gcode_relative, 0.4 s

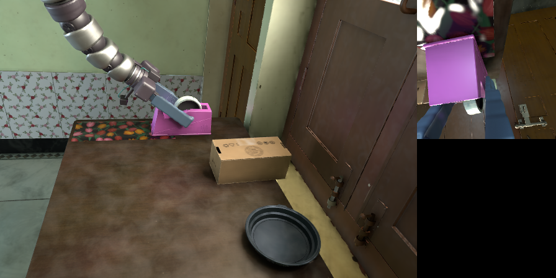R 754 233 55, 79 -19 -58, 23 97 -1, 70. Camera 423 -596 516, 39 75 -53, 91 -40 10

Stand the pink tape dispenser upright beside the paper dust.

G91 G1 X0.1 Y-0.3 Z-0.3 A0.1 B-0.1 C0.2 S59.5
